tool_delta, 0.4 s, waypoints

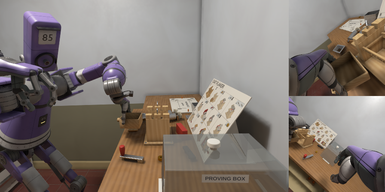R -281 119 439, 21 98 2, 97 -21 9, 38, tips 15 20 124, 24 73 125, 6 73 125, -10 41 66. L -115 337 867, 2 100 2, -16 2 -99, 91, tips 15 9 124, 21 -99 126, 4 -94 125, -13 -93 122. Base. Camera 437, -1 25 97, 100 6 0

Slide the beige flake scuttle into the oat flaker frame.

R500500500500500500501t500500500r500500499 L511529527499501489485t500467503i499518502m500513499r502504501
